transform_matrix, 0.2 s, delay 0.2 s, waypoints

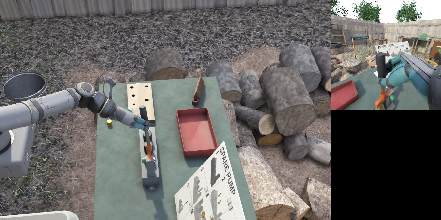R 583 -61 255, 67 24 -70, 48 -86 17, 16, tips 13 22 104, 19 51 106, 6 51 105. Base. Camera 568 -1003 1194, 6 73 -68, 100 -10 -1
matrix: 0.563 0.480 0.672 0.583 0.449 -0.861 0.239 -0.061 0.694 0.167 -0.701 0.255; gripper: 0.016; thumb: 0.013 0.022 0.104; index: 0.019 0.051 0.106; middle: 0.006 0.051 0.105
base: 0.000 0.000 0.000

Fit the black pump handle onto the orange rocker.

matrix: 0.577 0.483 0.659 0.584 0.428 -0.866 0.260 -0.063 0.696 0.132 -0.706 0.254; gripper: 0.001; thumb: 0.014 0.039 0.100; index: 0.018 0.043 0.103; middle: 0.005 0.043 0.102
